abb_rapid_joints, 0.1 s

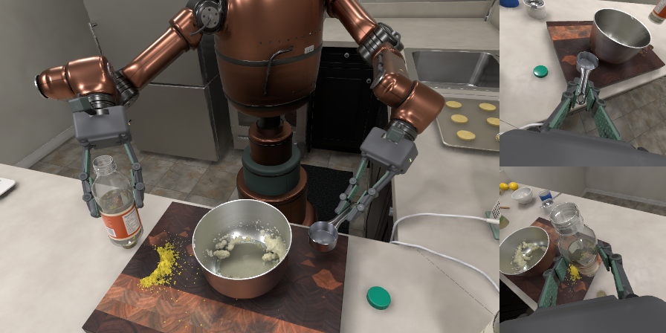R joints 4 61 31 92 -120 69 -10, 584 -656 209, 76 -14 -63, -10 -99 10, 64. L joints 74 4 -43 46 81 -56 141, 748 -226 103, 17 -74 -65, -98 -22 0, 16. Torso joints 467. Camera 1071 -592 595, -72 32 -62, 45 89 -7
T_ROB_R: MoveAbsJ [4.3,61.4,30.8,91.7,-120.1,69.3,-10.0], vmax, fine, tool0;
T_ROB_R: g_MoveTo 63.9;
T_ROB_L: MoveAbsJ [74.2,4.1,-43.1,46.2,80.9,-55.9,141.3], vmax, fine, tool0;
T_ROB_L: g_MoveTo 16.3;
Set_torso [467.4];

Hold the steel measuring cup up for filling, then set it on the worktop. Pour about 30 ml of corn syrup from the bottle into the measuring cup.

T_ROB_R: MoveAbsJ [5.2,64.9,30.3,92.1,-114.9,71.2,-19.1], vmax, fine, tool0;
T_ROB_R: g_MoveTo 57.9;
T_ROB_L: MoveAbsJ [75.4,6.3,-44.1,50.1,82.8,-57.6,143.4], vmax, fine, tool0;
T_ROB_L: g_MoveTo 0.4;
Set_torso [468.2];
